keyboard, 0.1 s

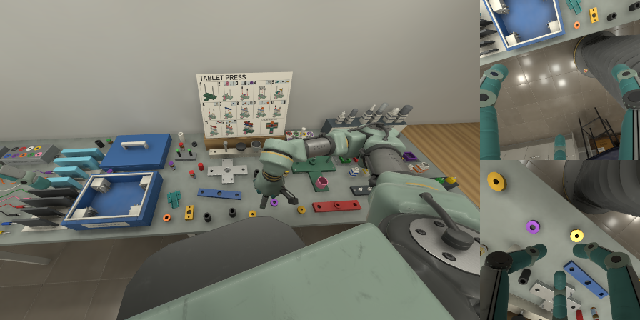R 93 540 262, 0 100 0, -98 0 -17, 41, tips 0 -29 146, 25 14 147, -25 14 146. L -408 229 109, 0 100 0, 95 0 31, 142, tips 0 82 147, 71 -41 147, -71 -41 147. Base. Camera 680, 0 78 63, 100 0 0

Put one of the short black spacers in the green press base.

R> a27 f4 s6 x1
